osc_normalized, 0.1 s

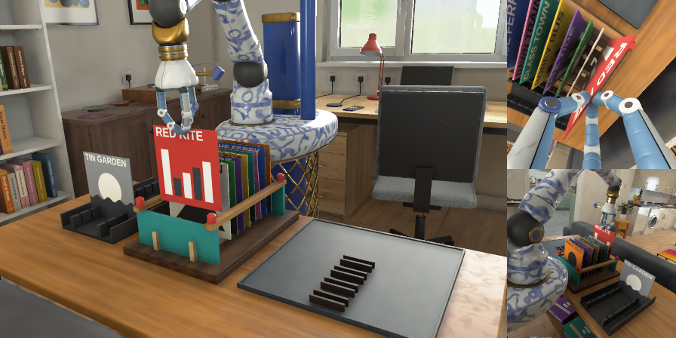R 576 148 305, -5 0 -100, 100 0 -5, 0, tips 0 -10 146, 6 4 145, -6 4 146. Base. Camera 1295 792 502, -80 -52 -30, -53 85 -4

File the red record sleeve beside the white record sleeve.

[0.001, -0.001, -0.083, 0.000, 0.000, 0.000, 1.00, 0.000, 0.000, 0.000, 0.000, 0.000, 0.000, 0.000, 0.000, 0.000, 0.000, 0.000, 0.000]
